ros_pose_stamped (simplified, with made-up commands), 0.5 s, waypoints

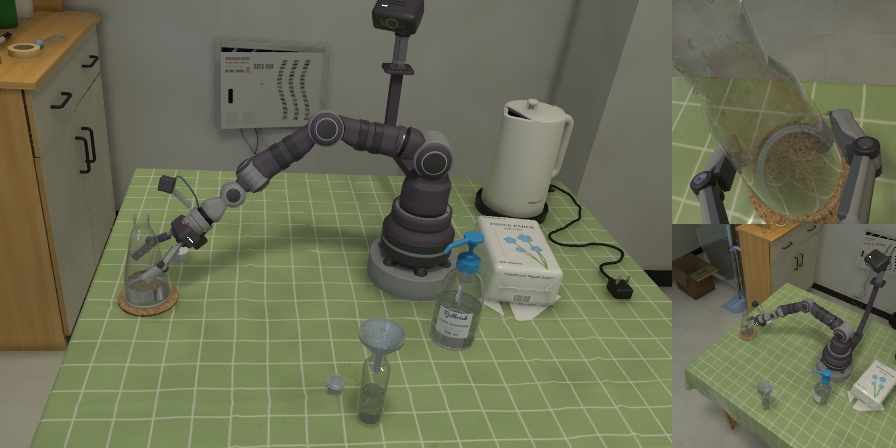R 485 80 72, 77 30 -56, 36 -93 0, 62. Camera 310 964 680, -14 -85 -50, -99 11 9
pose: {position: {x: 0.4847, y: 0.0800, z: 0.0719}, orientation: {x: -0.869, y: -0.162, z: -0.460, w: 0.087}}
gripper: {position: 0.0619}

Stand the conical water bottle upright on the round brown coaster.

pose: {position: {x: 0.4847, y: 0.0800, z: 0.0709}, orientation: {x: -0.871, y: -0.164, z: -0.455, w: 0.083}}
gripper: {position: 0.0920}
